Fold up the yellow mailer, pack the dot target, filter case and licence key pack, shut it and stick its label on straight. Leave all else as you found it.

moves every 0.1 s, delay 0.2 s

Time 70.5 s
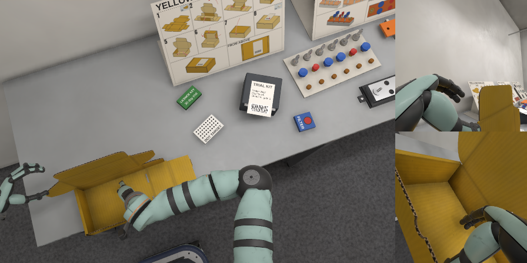C574 R448764269504599488435512575073t513496605i517582606m504582605e534703273 L402708278585543531500558419039t513485604i517434605m503433605e359735181

R502514499m499502502 L524510509513506505500
R501514499i501499500 L515508505521509509500
Rm500501503 L505504500530512513500
Rm500502503 L501502495536513516500
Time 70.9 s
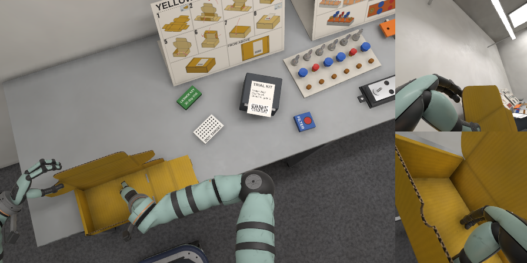C574 R448765269501600492435507576073t513496605i517583605m504581603e534705272 L412711281585542532486576436049t513492604i517430605m503430605e370742189

R502513499 L500502492539512517500
Rm500504504 L501504490538509519500
Ri501500500 L501507489536505522500t496501500i501501500
Rm499504504 L501511490536504524500t494502500
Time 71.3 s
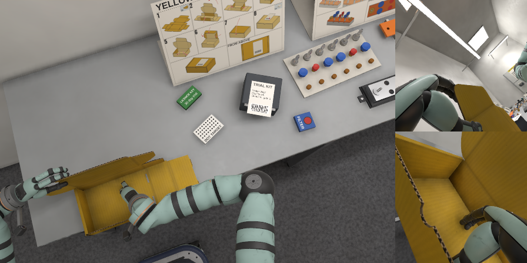C574 R448765270501600493435506576072t513496605i517582605m504580603e534705272 L413712278581542541459590489050t517491604i516428605m503430605e377743195

Rm499504504 L500517491532503525500t493504500i502504501
Rm499505504 L499523495520497518500t492506500
L499528499508492509500t492507500i503506501
Rm499506504 L499528502498490500500t494507499i503507500
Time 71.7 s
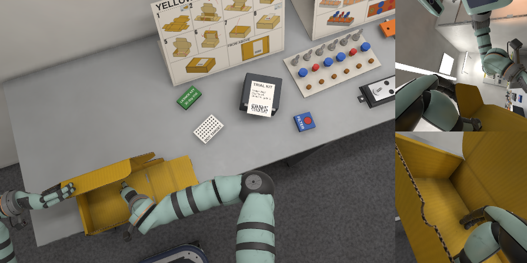C574 R448765269501600493435506576072t513496605i518582605m504581604e534705272 L414718273568542560432566531048t515488605i516425605m503430605e378745192

L498525504492488492500t495508499i503507500
Rm499506504 L498521506488488487500i502507500
Rm500507504 L498517505486489486500t498505500i501506500
L498510495490493491500t503499501
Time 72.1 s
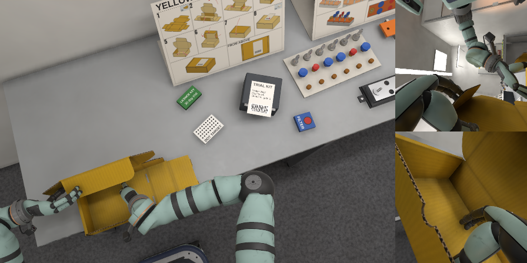C574 R448765269501600493435506576073t513496605i518582605m503581605e534705272 L413728274560541569432571517053t509493604i519429605m503427605e386753185

L497504483t504497501m501504500
Rm500508502 L494501476498499499500i499499500m501505500
L488499475497499498500t502497500i499496500m501506500e498505475
Rm499509502 L475491480492497493500
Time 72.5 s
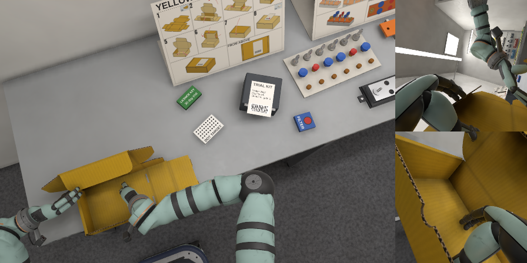C574 R448765269501600494435506576072t513496605i518582605m504580606e534705272 L412732269559542569439579504052t511494605i519434605m503426606e388757176

L464483487485494487500i499497500m500501500
Rm499509502 L461483492477491479500t501500500m499498500
L465486496471488473500
Rm500510501 L476494501468486471500
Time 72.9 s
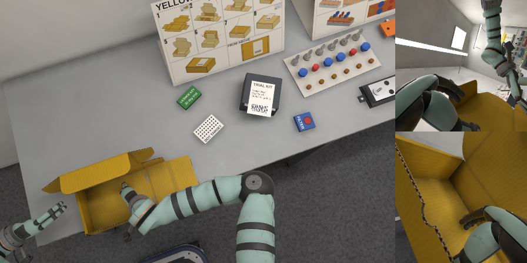C574 R448765269501600494435506576073t513496605i518582605m503581606e534705272 L401727260560544566452586486049t512492605i518430606m504431606e381755167

L487504506467486470500
L492514510467486469500e494498481
Rm500510501 L494520513468486469500e493497485
L497522515468485470500e490494489
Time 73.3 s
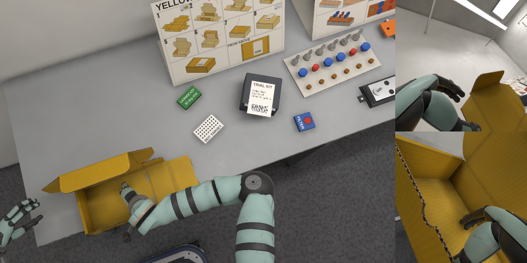C574 R448765269501600494435506576073t513496605i518582605m503581605e534705272 L391726260568546556498578438050t513492605i518429606m503429605e376753158

Rm500510502 L499524516467485470500e492495496
L502524518467486470500e498498507
L504522520469487472500e503502515
Rm500511502 L502513514481491484500
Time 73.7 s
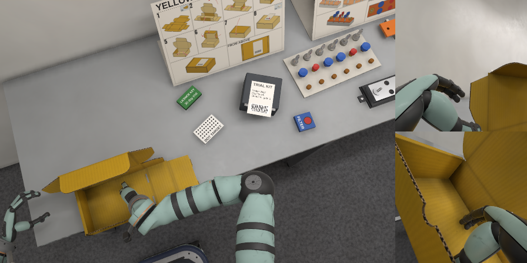C574 R448765269501600493435506576073t513496605i518582605m503582605e534705272 L391736265578539550541530414050t513492605i518429606m503429605e373752157

L500505506493496495500
L500501502
Rm500512502 L500500502
L502500503
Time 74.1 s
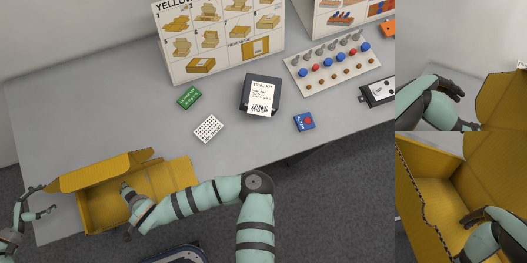C574 R448765269501600493435506576073t513496605i518582605m503581605e534705272 L392740269580534550553500415050t513492605i518429606m503429605e374752159

L514501508
L525501511
Rm501512501 L524500506500498501500
L519500496500497501500
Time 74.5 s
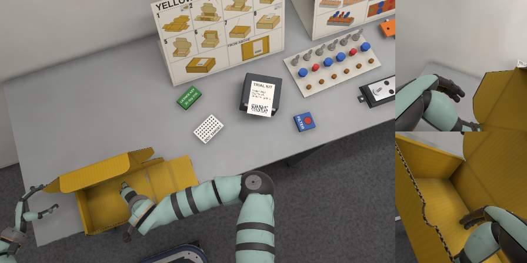C574 R448765269501600494435506576073t513496605i518582605m503582605e534705272 L396740271580534550553500415050t513492605i518429606m503429605e377754162

Rm500513501 L516501483500495500500
L515502474499493500500
L522503478499490500500
L529504487500486499500
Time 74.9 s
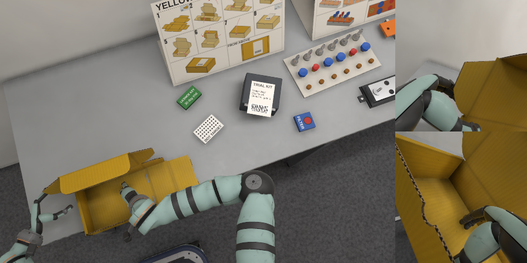C574 R448765269501600493435506576073t513496605i518582605m504582605e534705272 L404741266576535555558501419051t513492605i518429606m503429606e387759155

L534501499500483499500i500503500e564510495
L535498510499483500500i500505500m501503499e557504506
L530497520500485500500i500506500e546500516
L523498526500487500500i500508500m500501500e532498522
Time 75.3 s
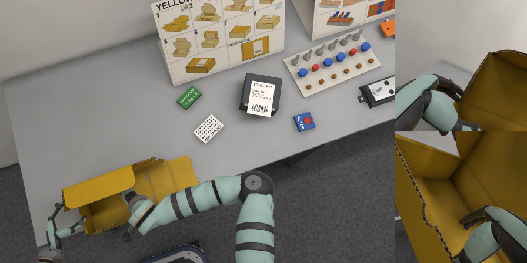C574 R448765269501600493435506576073t513496605i518582605m503582605e534705272 L416741261562535571575500434053t513492605i517425605m503428606e413763152

L514499529499489500500e518498525
L507499529500492500500e509497526
L503499523500495500500i501502500e502498520
Rm500511502 L500500514499497500500i501500500e497499512
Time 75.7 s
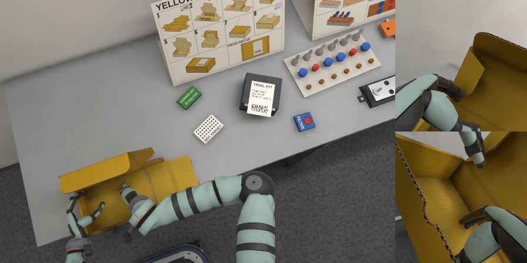C574 R448765269501600493435506576074t513496605i518582605m504583605e534705272 L424740271547534582587500450049t513492605i517432605m503430605e423762162

L500500501i501499500e491501502
L502499488498501501500i500497500e485503491
R500511500 L506497471497502502500i500497500e475504480
R501506501 L508496458496503502500i500497500e467503473
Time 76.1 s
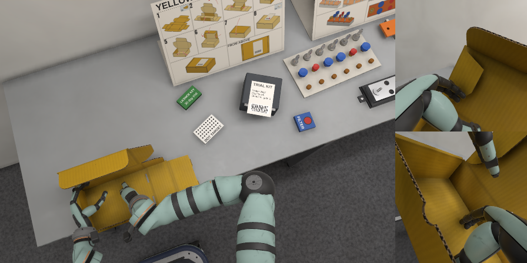C574 R448765269501600493435506576073t513496605i518582605m504582605e534705272 L425740274543535583589500454048t513492605i518433605m503430605e420763163

R501497501 L506497465496502501500e471501479
R502485501 L504498479497502501500e479499489
R506463502497499498500m499503499 L503499491497503502500e483498498
R510447502498498499500m500492499 L504500496496505504500e479497507
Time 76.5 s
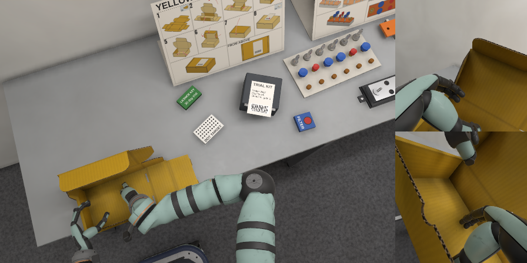C574 R449763269503599490435509576078t513496605i518582605m504591607e534702273 L428738259544540580588500452050t513492605i518430605m503430605e409763154

R512455501499499501500m500490499 L507500498491514513500e468495521
R512472502499500502500m500492499 L509503500484524522500e464491536
R516485508498502504500 L506504503479530527500m500499500e468487546
R521492512497503506500 L502502505478532529500e474483552
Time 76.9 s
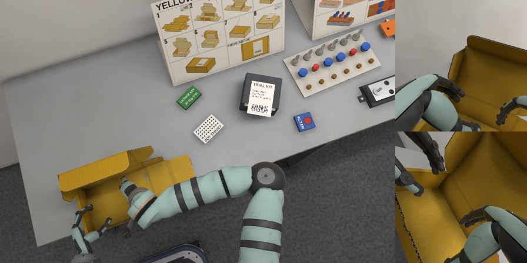C574 R453745271503599489434510575074t512496605i518582605m504585606e541689274 L430740257549555568578506438050t513492605i518430605m503430605e396761163

R525495511497504509500 L501501507478532529500e480479556
R528497508497505512500 L499500508477532529500e482472559
R529497502495507517500 L498501511478532529500e482465558
R529498496493509523500 L499504515480529527500e487464551
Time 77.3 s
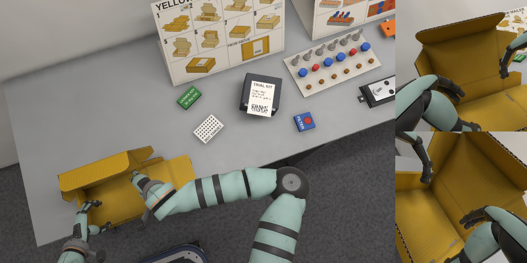C574 R462742275490598485437506578073t513496605i518582605m503583605e558689267 L431743259537590521537507407050t513492605i518430605m503429605e387752187

R528504493492513530500 L499511513486519518500e496478530
R526509492490515536500 L499518510493510508500e501495509
R521513491490514536500 L499526506497504503500e502506495
R515517492490513533500 L499530503
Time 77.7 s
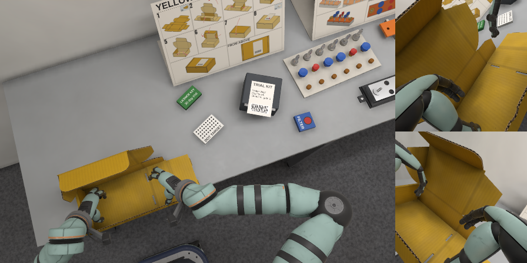C574 R473742275450585481452492587073t512496605i518582605m503583605e581693249 L429747264506599489502489401050t513492605i518430605m503429605e384742201

R511516495492511527500 L498531501
R507510498496508515500 L498529501
R502503499498504506500 L499524500
R499500499 L499517499
